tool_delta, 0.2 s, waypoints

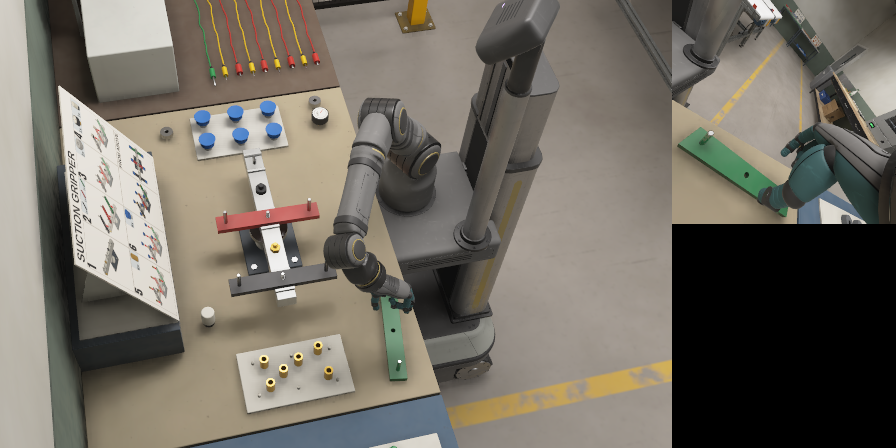R 183 1568 882, -1 100 -7, 100 0 -10, 32, tips 13 9 105, 13 70 106, 6 36 62. Base. Camera 2491, 4 82 57, 100 -5 0

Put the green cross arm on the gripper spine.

R501512545499508482499t501499500i500500500m500500500 B500499500
